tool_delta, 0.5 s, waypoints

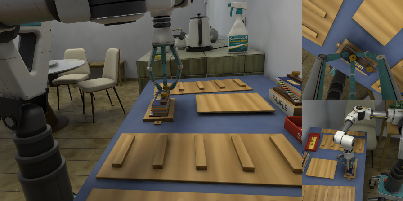R 36 205 752, 0 100 0, -2 0 -100, 30, tips 0 -21 199, 18 11 199, -18 10 199. Camera 1084, -3 32 95, 100 8 0

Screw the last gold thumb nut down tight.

R500501501500500349499t500501500i500500500m500500500
